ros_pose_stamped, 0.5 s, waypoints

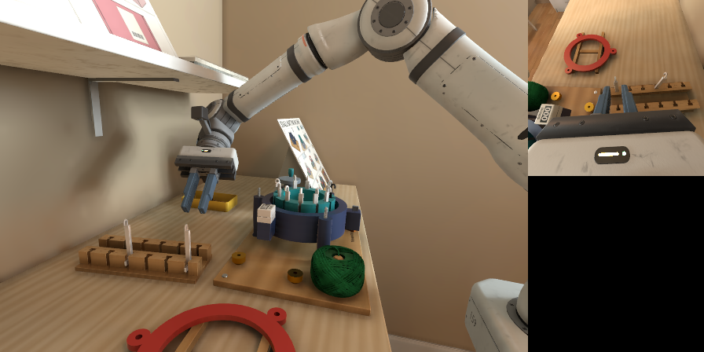R 647 85 898, -18 73 -65, 97 24 0, 20. Base. Camera 362 482 1060, 36 -91 -22, -93 -37 3
pose: {position: {x: 0.6468, y: 0.0850, z: 0.8977}, orientation: {x: -0.561, y: -0.716, z: -0.256, w: 0.329}}
gripper: {position: 0.0197}
base: {forward: 0.0000, left: 0.0000, turn_left: 0.000}

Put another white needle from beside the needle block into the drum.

pose: {position: {x: 0.6369, y: 0.1193, z: 0.8671}, orientation: {x: -0.563, y: -0.717, z: -0.249, w: 0.326}}
